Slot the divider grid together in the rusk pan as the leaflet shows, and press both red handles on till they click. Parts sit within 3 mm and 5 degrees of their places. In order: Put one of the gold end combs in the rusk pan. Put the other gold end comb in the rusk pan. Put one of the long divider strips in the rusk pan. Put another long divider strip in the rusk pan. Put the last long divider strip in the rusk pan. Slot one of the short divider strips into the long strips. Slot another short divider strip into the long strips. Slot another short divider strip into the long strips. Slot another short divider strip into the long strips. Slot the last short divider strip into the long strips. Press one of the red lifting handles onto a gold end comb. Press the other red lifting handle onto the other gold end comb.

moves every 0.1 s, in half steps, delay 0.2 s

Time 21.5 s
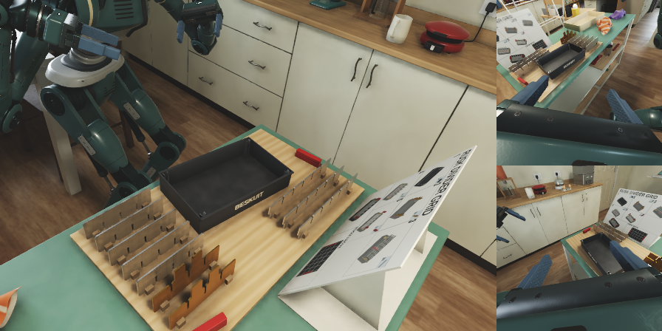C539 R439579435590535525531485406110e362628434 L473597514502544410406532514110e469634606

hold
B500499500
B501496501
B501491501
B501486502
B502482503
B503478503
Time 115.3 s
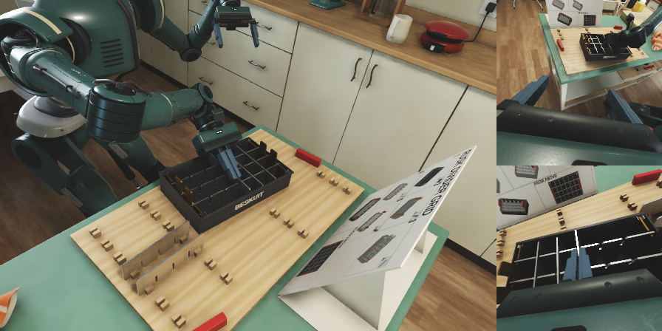C539 R509642410552560440424501435002e454583377 L505603524529556422406500465110e456636589

R500510500
R500506500
hold
hold
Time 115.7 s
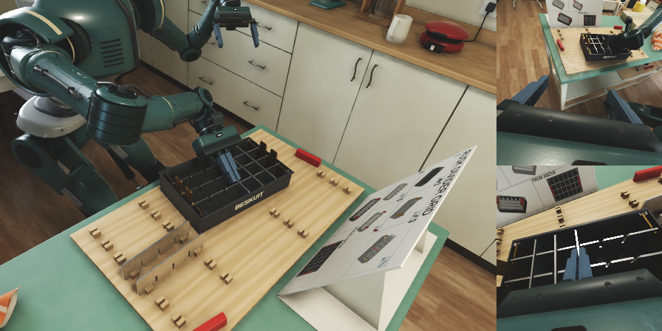C539 R509644410552560440424501434002e454584377 L505603524529556422406500465110e456636589

R500500500
hold
hold
hold
R500500500500500500514
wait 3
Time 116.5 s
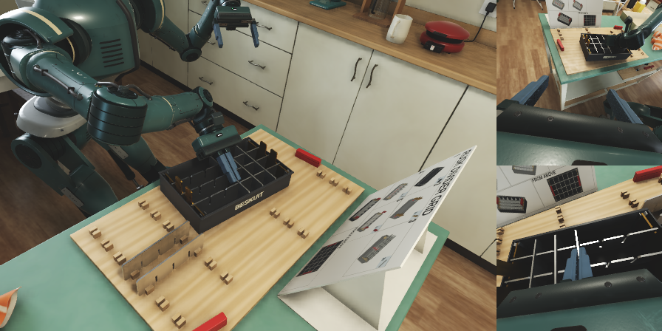C539 R509644410552560440424501435006e454584377 L505603524529556422406500465110e456636589

R500496500
R500468500
R500436500500498500508e489454491
R495426490500488500500e470442477
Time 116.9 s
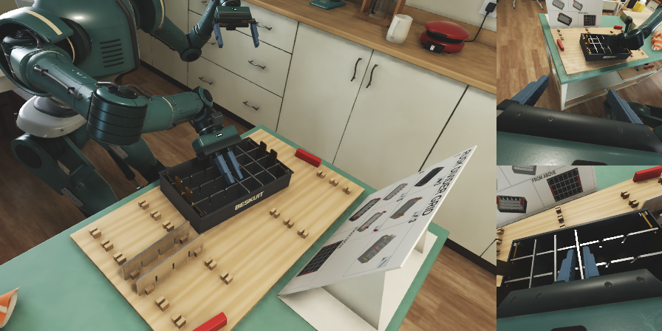C539 R509644410552560440424501434016e454584377 L505603524529556422406500465110e456636589

R489432476500476500500
R484458469500468500500
R483482466500464500500
R482496465499462502500
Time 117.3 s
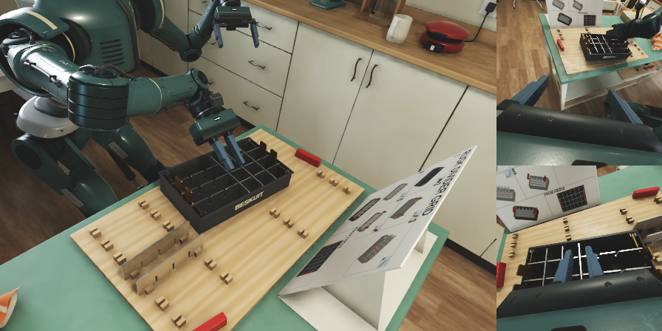C539 R508629407558560445431500428024e447574372 L505603524529556422406500465110e456636589

R481500467500462500500
R478502467500462500500
R478502467500464500500e389516459
R478502467500464500500e387520470
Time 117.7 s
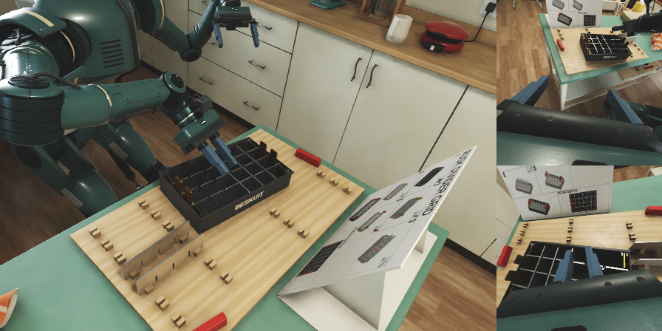C539 R504627400571561464454500411024e427575358 L505603524529556422406500465110e456636589

R476502466500462500500e383528479
R476504466500462500500
R476502466500462500500
R475502468500462500500
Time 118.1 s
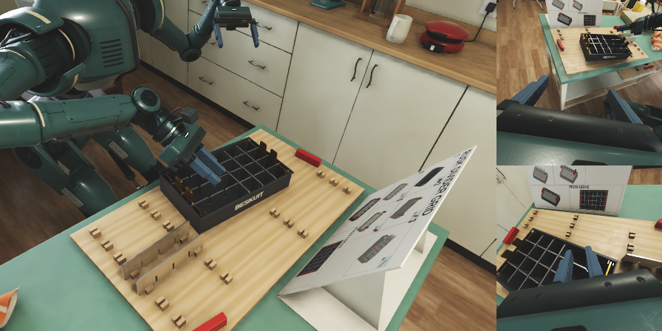C539 R499628393578561485481500402024e402580351 L505603524529556422406500465110e456636589

R475502468500462500500
R477502469500462500500
R475502468500462500500
R474502470500462500500
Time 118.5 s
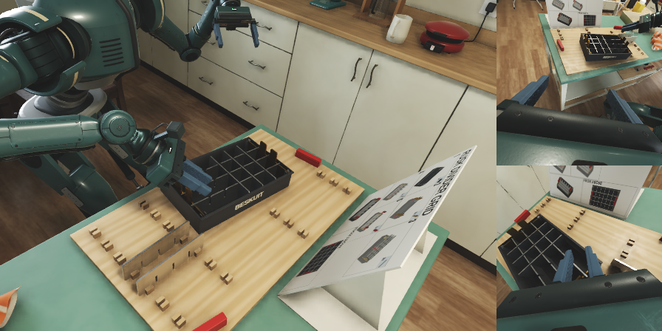C539 R494628386579561507509501400024e382587352 L505603524529556422406500465110e456636589

R472502469500462500500
R471502470500462500500
R473500471501460498500
R471502470501460498500
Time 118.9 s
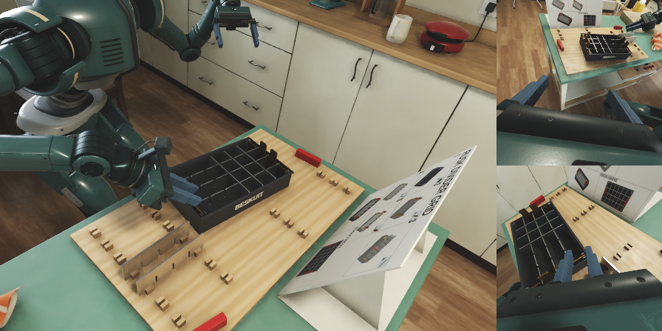C539 R488629378574561529536501407024e373591354 L505603524529556422406500465110e456636589

R471506470500462500500
R473514471498464499500
R475522472498466499500
R480532478500474500500
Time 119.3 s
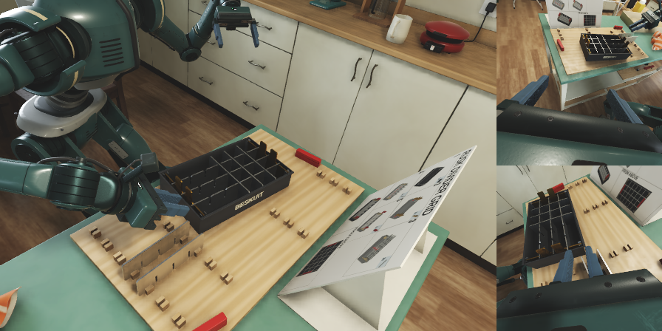C539 R482629371563560550561501421024e373591354 L505603524529556422406500465110e456636589

R490538486500484500500
R496528495
hold
hold
